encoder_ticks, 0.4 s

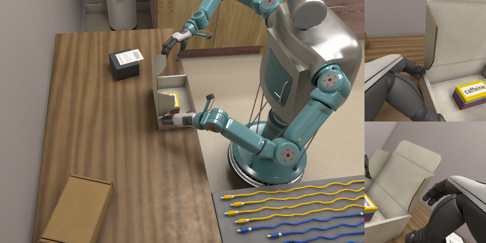R joints 73 78 -74 124 10 -18 82, 566 -232 917, 49 41 -77, 76 24 61, 70, tips 15 4 125, 21 89 125, 4 89 125. L joints 60 26 -37 91 58 -62 46, 627 64 862, -10 -67 -74, -99 11 3, 96, tips 18 14 122, 22 -105 124, 4 -106 126. Torso joints 188. Base. Camera 948 869 1940, -24 -57 -79, -95 32 6
2881,2932,1208,3456,2159,1847,2982,70,15,4,125,21,89,125,4,89,125,2725,2344,1625,3086,2711,1342,2569,96,18,14,122,22,-105,124,4,-106,126,188,0,0,2048

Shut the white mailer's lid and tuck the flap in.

2822,2863,1272,3400,2075,1812,3062,71,15,4,125,21,89,125,4,89,125,2711,2339,1619,3068,2706,1357,2554,96,13,11,123,20,-106,124,4,-107,125,187,0,0,2048
